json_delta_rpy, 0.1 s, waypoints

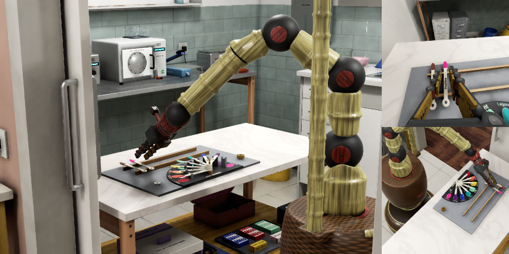R 661 305 70, 77 0 -64, 1 -100 0, 21. Camera -992 1401 648, 76 -61 -24, -63 -78 -1

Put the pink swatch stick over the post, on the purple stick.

{"arm": {"position": {"x": 1.0, "y": -0.5, "z": -5.8}, "rotation": {"roll": 0.1, "pitch": 0.0, "yaw": 0.0}}}
